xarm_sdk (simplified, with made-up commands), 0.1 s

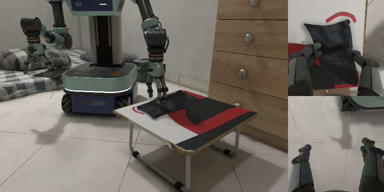R 328 -238 297, 0 0 -100, 0 100 0, 126, tips 0 -75 146, 12 74 147, -12 74 147. L 520 377 257, 2 0 -100, -84 -54 -2, 65, tips 0 37 146, 12 -46 147, -12 -46 147. Camera 1352 424 559, -94 -10 -34, -11 99 0
right.set_servo_cartesian([328.2, -237.9, 297.4, -180.0, 0.2, 180.0])
right.set_gripper_position(850)
right.move_thumb(0.0, -74.9, 145.6)
right.move_index(11.5, 73.6, 146.7)
right.move_middle(-11.5, 73.6, 146.7)
left.set_servo_cartesian([520.0, 377.1, 257.3, -179.0, -0.4, -57.2])
left.set_gripper_position(441)
left.move_thumb(0.0, 36.6, 145.6)
left.move_index(11.5, -45.6, 146.7)
left.move_middle(-11.5, -46.3, 146.8)

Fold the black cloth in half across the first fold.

right.set_servo_cartesian([328.2, -237.7, 297.5, -180.0, 0.2, 180.0])
left.set_servo_cartesian([501.1, 395.1, 259.2, -179.1, -0.4, -66.7])
left.set_gripper_position(367)
left.move_thumb(0.0, 34.6, 145.5)
left.move_index(11.5, -33.6, 146.7)
left.move_middle(-11.5, -34.2, 146.8)
